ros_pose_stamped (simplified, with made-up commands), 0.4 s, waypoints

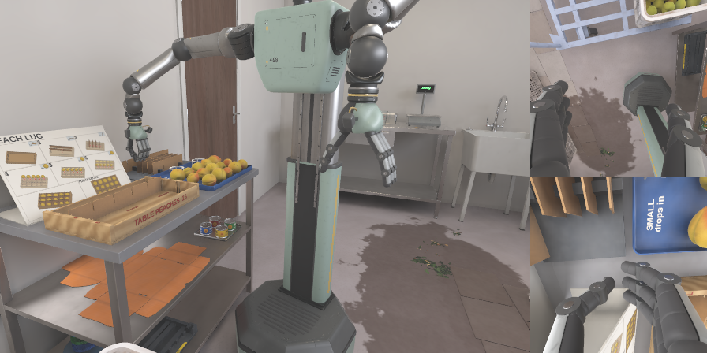R 298 -680 117, 0 -1 -100, -26 96 -1, 8, tips 0 -14 145, 23 12 146, 0 12 146, -23 12 146. L 431 364 256, 0 0 -100, 0 -100 0, 126, tips 0 76 145, 23 -74 147, 0 -74 147, -23 -74 147. Base. Camera 1071 576 421, -79 -55 -27, -58 81 2
right_pose: {position: {x: 0.2982, y: -0.6802, z: 0.1174}, orientation: {x: 0.133, y: -0.991, z: 0.006, w: 0.001}}
right_gripper: {position: 0.0085}
right_thumb: {thumb_x: 0.0000, thumb_y: -0.0139, thumb_z: 0.1452}
right_index: {index_x: 0.0230, index_y: 0.0124, index_z: 0.1464}
right_middle: {middle_x: 0.0000, middle_y: 0.0123, middle_z: 0.1463}
right_ring: {ring_x: -0.0230, ring_y: 0.0125, ring_z: 0.1462}
left_pose: {position: {x: 0.4312, y: 0.3643, z: 0.2558}, orientation: {x: 1.000, y: 0.000, z: -0.001, w: 0.000}}
left_gripper: {position: 0.1261}
left_thumb: {thumb_x: 0.0000, thumb_y: 0.0758, thumb_z: 0.1449}
left_index: {index_x: 0.0230, index_y: -0.0741, index_z: 0.1465}
left_middle: {middle_x: 0.0000, middle_y: -0.0741, middle_z: 0.1465}
left_ring: {ring_x: -0.0230, ring_y: -0.0741, ring_z: 0.1465}
base: {forward: 0.0000, left: 0.0000, turn_left: 0.000}

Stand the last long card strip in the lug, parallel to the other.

right_pose: {position: {x: 0.2052, y: -0.7950, z: 0.1156}, orientation: {x: 0.133, y: -0.991, z: 0.033, w: 0.000}}
right_gripper: {position: 0.0081}
right_thumb: {thumb_x: 0.0000, thumb_y: -0.0138, thumb_z: 0.1453}
right_index: {index_x: 0.0230, index_y: 0.0127, index_z: 0.1461}
right_middle: {middle_x: 0.0000, middle_y: 0.0115, middle_z: 0.1463}
right_ring: {ring_x: -0.0230, ring_y: 0.0125, ring_z: 0.1461}
left_pose: {position: {x: 0.4313, y: 0.3642, z: 0.2558}, orientation: {x: 1.000, y: 0.000, z: 0.000, w: 0.000}}
